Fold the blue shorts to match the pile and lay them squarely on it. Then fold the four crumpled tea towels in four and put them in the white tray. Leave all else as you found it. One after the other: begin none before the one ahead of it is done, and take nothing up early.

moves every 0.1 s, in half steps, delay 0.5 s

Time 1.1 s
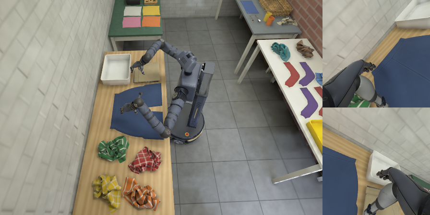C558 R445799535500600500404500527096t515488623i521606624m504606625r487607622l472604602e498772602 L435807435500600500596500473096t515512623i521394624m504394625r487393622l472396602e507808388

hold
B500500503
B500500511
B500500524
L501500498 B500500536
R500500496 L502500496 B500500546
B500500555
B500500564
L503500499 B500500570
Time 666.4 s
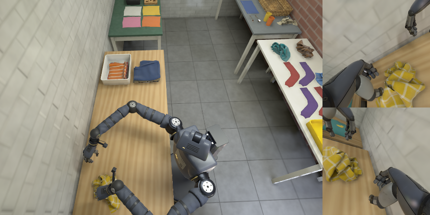C558 R378816341499600493447494416034t515522625i521571625m504571625r487572622l472574610e446769420 L408813284492600502599507513035t515478625i521428625m504428626r487428622l473426610e501774235

R521526488504470500500 L511518461498534495500
R521528488504472500500 L512518463497534496500
R521530488503472499500 L512524463497534496500
R521530488502472501500 L509526464497534496500
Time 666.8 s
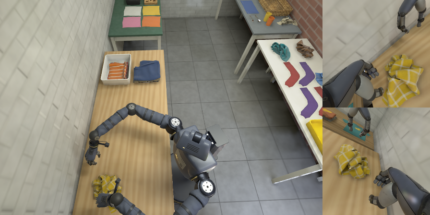C558 R382821339500600498467498406034t515522625i521571625m504571625r487572622l472574610e444773417 L411816274496600502599504488035t515478625i521428625m504428626r487428622l473426610e506777228

R523534489502472501500 L508532466499534497500
R524536487502472501500 L510536467497534496500
R525538486503472499500 L510538467497534496500
R525540486503472499500 L509542469497534496500
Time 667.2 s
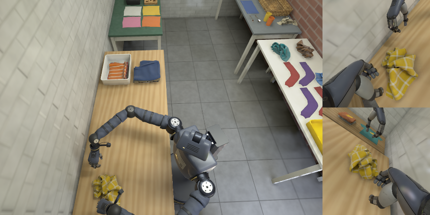C558 R387828336500600502491502400034t515522625i521571625m504571625r487572622l472574610e443776413 L414821265499600500592500460035t515478625i521428625m504428626r487428622l473426610e509782225

R525540486500472500500e493514479 L507544472499534497500
R525540486500474500500e493512479 L506544474498532499500
R521532488502478501500e494514481 L504536478496526498500
R515524492503484499500 L504526484496520498500
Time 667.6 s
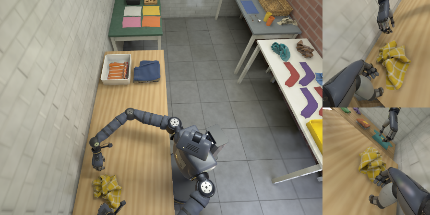C558 R391834334499600504510504401034t515522625i521571625m504571625r487572622l472574610e442780410 L416827259502600498581498441035t515478625i521428625m504428626r487428622l473426610e509787225

R506512496500492500500 L503514495
hold
L500498500500500500500
hold
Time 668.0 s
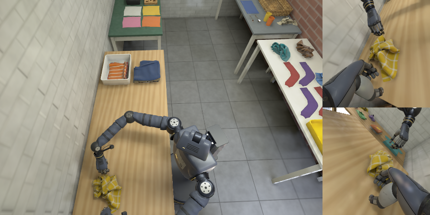C558 R397844331498600505531505405034t515522625i521571625m504571625r487572622l472574610e441784406 L418837252503600496563496422035t515478625i521428625m504428626r487428622l473426610e507792227

hold
L500500500
hold
R503502499 L500502500
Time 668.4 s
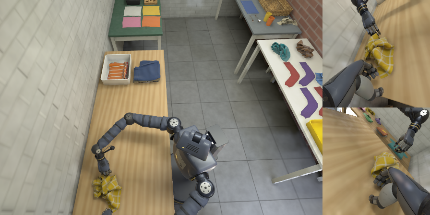C558 R398845330498600505535505406034t515522625i521571625m504571625r487572622l472574610e441785406 L418839251503600496559495420035t515478625i521428625m504428626r487428622l473426610e506793228

R503506495 L500506500500502500500
R503512490 L499510502500504500500
R504518487 L500514504500504500500
R506518483 L498520508500504500500
R507514481500498500500 L497522510500506500500
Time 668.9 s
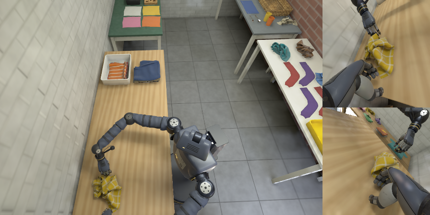C558 R398845330498600505534505406034t515522625i521571625m504571625r487572622l472574610e441785406 L418839251503600496559495420035t515478625i521428625m504428626r487428622l473426610e506793228

R506510479 L497522510500506500500
R507508477 L496522509500506500500
R507506477 L495522511500504500500e490502511
R507504477 L496522513500504500500
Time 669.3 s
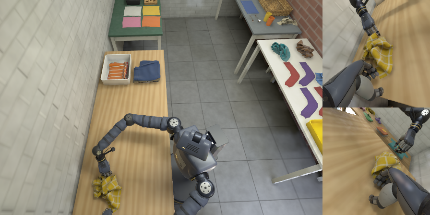C558 R399849327498600505534505406034t515522625i521571625m504571625r487572622l472574610e440787404 L418842252503600496557495418035t515478625i521428625m504428626r487428622l473426610e506795229

R510502476 L496518512500504500500
R511502474 L496516513500504500500
R509500478 L496512512500504500500
R506500483 L496508507
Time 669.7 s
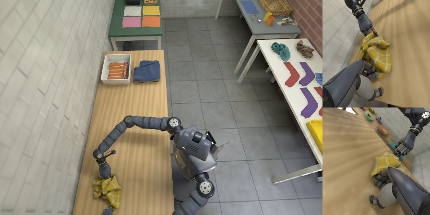C558 R401851322498600505535505407034t515522625i521571625m504571625r487572622l472574610e440788400 L416848254503600496553495416035t515478625i521428625m504428626r487428622l473426610e504797232

R503500490 L497504505
hold
hold
L500498500
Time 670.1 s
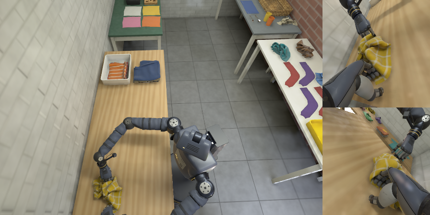C558 R403851317498600505535505407034t515522625i521571625m504571625r487572622l472574610e440788397 L415851257503600496551495414035t515478625i521428625m504428626r487428622l473426610e502798234

hold
hold
R501500498
L500502500
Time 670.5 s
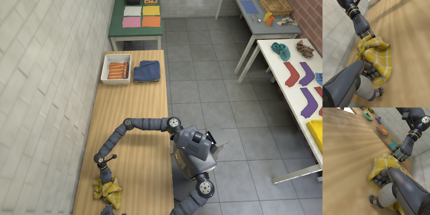C558 R403851316498600505535505407034t515522625i521571625m504571625r487572622l472574610e440788396 L415851257503600496551495414035t515478625i521428625m504428626r487428622l473426610e501798235

R500502500
R500504500 L500502500
R500504500 L500502500
R500504500 L500504500
Rm500501500
Ri500500501
hold
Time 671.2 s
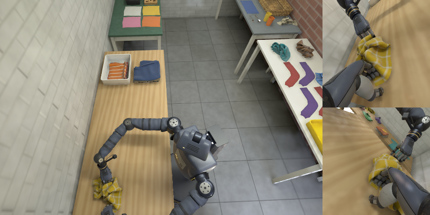C558 R403852316498600505535505407034t515522625i521571625m504571625r487572622l472574610e440789396 L415852257503600496551495414035t515478625i521428625m504428626r487428622l473426610e501798235

hold
L501504498
Lm499500500
Ri500501500 L500504500
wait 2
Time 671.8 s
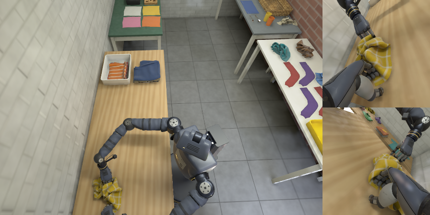C558 R403852316498600504535505407034t515522625i521571626m504572625r487572622l472574610e440789396 L415852257503600496551495414035t515478625i521429625m504429625r487428622l473426610e501799235

hold
R500504504503502499500 L502506496i501500501
R498504508503504499500 L504506493498496499500
R496504516502506501500i501501500 L505504489498492499500m501500500
R495506524502510501500 L508506484498490499500
R495506529502512501500 L510506480498486499500
R496504530503512499500 L512506479498484499500
R497504528501514498500i500499500 L514506480498484499500i499502499
